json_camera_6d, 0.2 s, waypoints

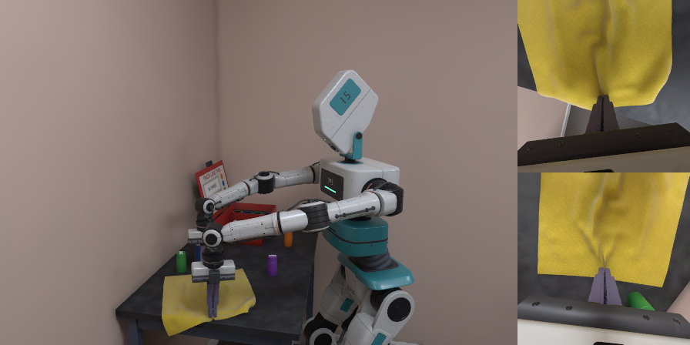R -208 385 1455, -1 100 8, -98 1 -22, 2. L -145 439 1178, -4 98 21, 98 -1 22, 2. Base. Camera 669, 0 -98 -19
{"right": {"position": [-0.208, 0.385, 1.455], "rotation": [0.215, 0.081, -0.973, -0.977, 0.008, -0.215], "gripper": 0.002}, "left": {"position": [-0.145, 0.439, 1.178], "rotation": [-0.216, -0.219, 0.952, 0.975, -0.006, 0.220], "gripper": 0.002}, "base": [0.000, 0.000, 0.000]}

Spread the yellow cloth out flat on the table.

{"right": {"position": [-0.207, 0.365, 1.452], "rotation": [0.215, 0.079, -0.973, -0.977, 0.015, -0.214], "gripper": 0.001}, "left": {"position": [-0.145, 0.419, 1.174], "rotation": [-0.214, -0.217, 0.952, 0.976, -0.014, 0.216], "gripper": 0.000}, "base": [0.001, 0.000, 0.000]}
